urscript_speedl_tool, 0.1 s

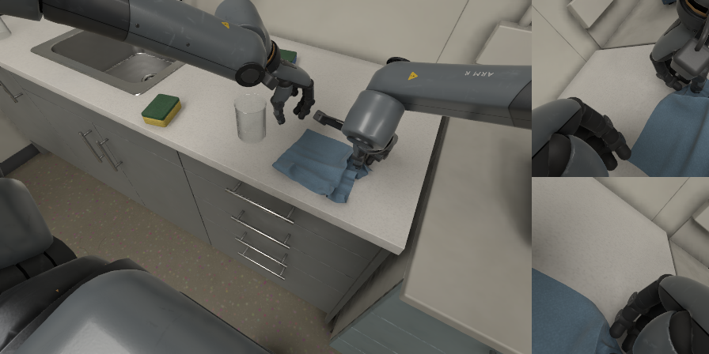R 219 475 418, 0 100 1, 67 -1 74, 13, tips 18 36 122, 25 68 124, 6 63 124, -13 42 59. L 55 392 482, -1 100 -1, -87 -1 -50, 31, tips 17 -23 124, 26 -70 125, 6 -70 124, -13 -40 67. Camera 490, 0 79 62, 100 0 0

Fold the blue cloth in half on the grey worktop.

speedl(in_tool([-0.001, -0.002, -0.047, 0.00, 0.00, 0.00]), a=5) # right
rq_move(193) # right
set_thumb([-0.005, -0.041, 0.007]) # right
set_index([0.000, 0.000, 0.000]) # right
set_middle([0.000, 0.031, 0.004]) # right
set_ring([0.000, -0.006, 0.028]) # right
speedl(in_tool([0.027, -0.020, 0.019, 0.00, 0.00, 0.44]), a=5) # left
rq_move(174) # left
set_thumb([0.000, 0.000, 0.000]) # left
set_index([0.000, 0.000, 0.000]) # left
set_middle([0.000, 0.000, 0.000]) # left
set_ring([0.000, 0.000, 0.000]) # left
